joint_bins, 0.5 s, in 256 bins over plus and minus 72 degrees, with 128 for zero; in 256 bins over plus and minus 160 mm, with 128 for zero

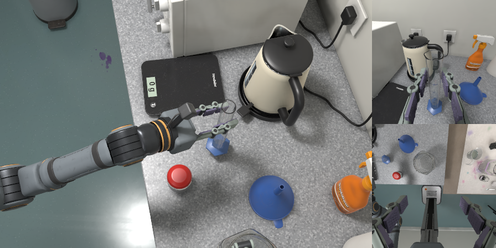R joints 114 -17 4 7 -116 19, 612 -36 441, 0 0 -100, 0 -100 0, 106. L joints 19 12 107 -6 -58 17, 682 315 232, 91 22 -35, 23 -97 0, 30. Torso joints 800. Camera 524 1 1060, 8 35 -93, 98 -21 1

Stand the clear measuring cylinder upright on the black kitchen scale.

128 128 128 128 128 128 255 130 151 122 123 121 155 0 128
